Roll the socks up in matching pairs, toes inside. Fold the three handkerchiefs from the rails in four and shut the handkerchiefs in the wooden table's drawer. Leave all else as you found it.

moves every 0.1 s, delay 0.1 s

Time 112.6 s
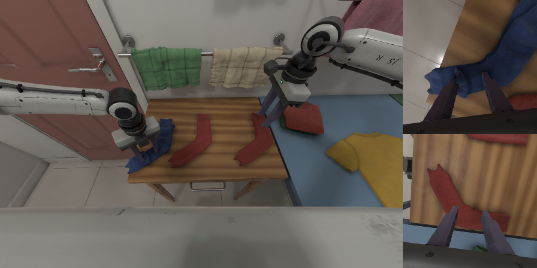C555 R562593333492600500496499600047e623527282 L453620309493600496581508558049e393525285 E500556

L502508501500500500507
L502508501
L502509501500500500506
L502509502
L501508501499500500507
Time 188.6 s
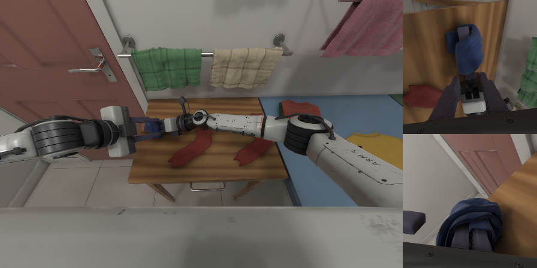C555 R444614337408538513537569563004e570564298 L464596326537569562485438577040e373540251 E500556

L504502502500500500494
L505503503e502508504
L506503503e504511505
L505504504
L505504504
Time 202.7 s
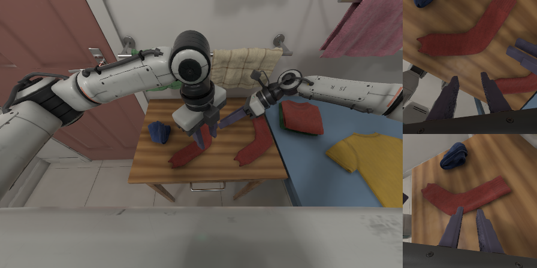C555 R527606338431572495534539586027e619537285 L512591308514599502570489570045e429544302 E500556

R534502505504491488500 L524510500497503500500
R533502506505491488500 L523511500497504500500
R531502505505491488500 L522511500497503499500
R530502505504491488505 L522511500497503499500
R528502506504491489500 L521512500497503500500
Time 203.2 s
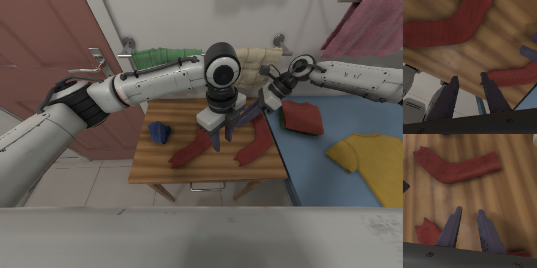C555 R545607341450586492526524594037e620532285 L525596308514599494575494566045e442546303 E500556

R528502506505491489500 L521513500497504500500
R527502505505491488500e497489503 L521513500497504499500
R525501505505491488505e496488504 L520513499497503499500
R523501505505491489500 L519513499497503500500
R522501505504491489500 L518513499497503500500
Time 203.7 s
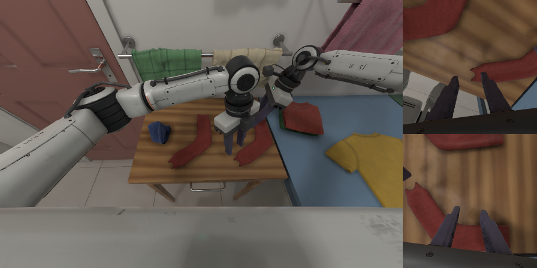C555 R560608344470595493513511599042e619526286 L536604308513598487579498561045e453549302 E500556

R522501505504491488500 L518513500498503499500
R520501505505492488504 L517515500499502499500
R518503504504493490500 L516517500499501500500
R516506506503493492500 L516519500
R512517508502496495500 L514519501
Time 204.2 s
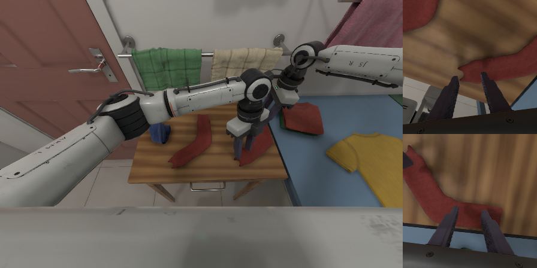C555 R570609346489599498500502600046e618523287 L544611308512598483581500558045e464552300 E500556

R507527509 L510518501
R504525508 L507514500
R503518506 L505509500
R501509503
hold
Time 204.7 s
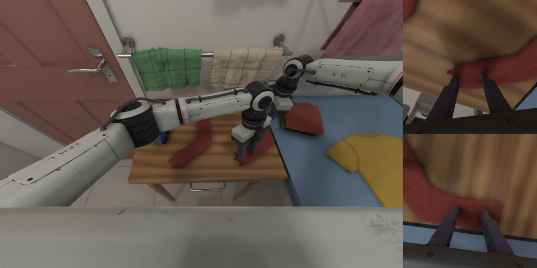C555 R574620350493600499496501600046e615528290 L550619308512598483581500558045e470554297 E500556

hold
hold
R500501500 L500502500
R500504500 L500505500
R500505499 L500507500
R500504500 L501507500
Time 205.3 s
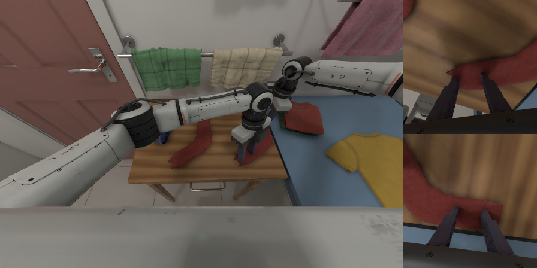C555 R574620351493600499496500600046e614529290 L550620308513598483581500558045e470555297 E500556

R500503500 L500506500
R500502500 L500505500
L500504500
L500503500
hold
R500502500
L499502500
hold
R500502499500500500490 L500503500500500500492
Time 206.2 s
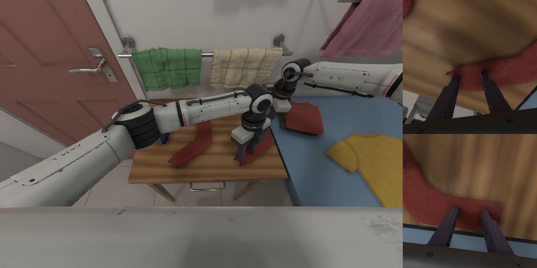C555 R574622351494600500496500600046e614529290 L550621308513598483581500558045e470555296 E500556

R500502497500500500490 L501503501
R500502496500500500490 L501502501500500500490
R501502496 L501503501500500500493
R501502496499500500490 L501503501500500500490
R501502496 L501503501
